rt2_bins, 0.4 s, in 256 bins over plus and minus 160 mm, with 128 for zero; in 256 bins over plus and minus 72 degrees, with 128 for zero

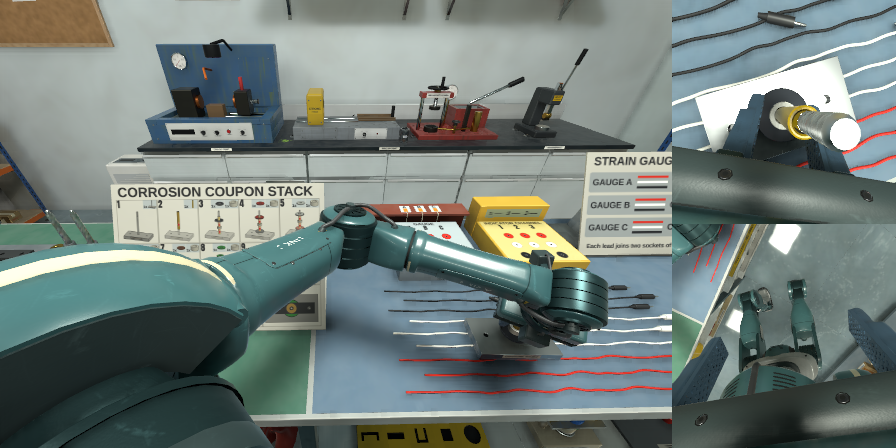R 335 -110 449, 0 0 -100, 0 -100 0, 110. L 562 35 53, 48 13 -87, 25 -97 -1, 36. Base. Head 44 34. Camera 93 61 501, 60 57 -56, 69 -72 0

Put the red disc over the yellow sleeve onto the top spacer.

0 128 128 128 128 128 128 0 128 129 182 128 128 128 170 128 128 128 128 128
